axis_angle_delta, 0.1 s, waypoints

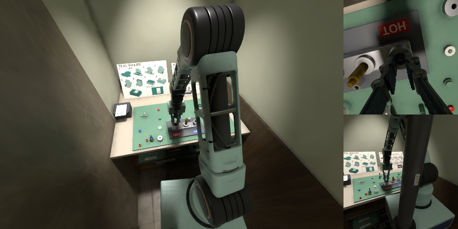R 464 68 91, 1 0 -100, -12 99 0, 17. Base. Camera -2 129 712, 66 -5 -75, -8 -100 0

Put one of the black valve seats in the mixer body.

position: -0.1 0.0 0.0; rotation: 0.26 0.96 -0.03 0.4; gripper: 3.3
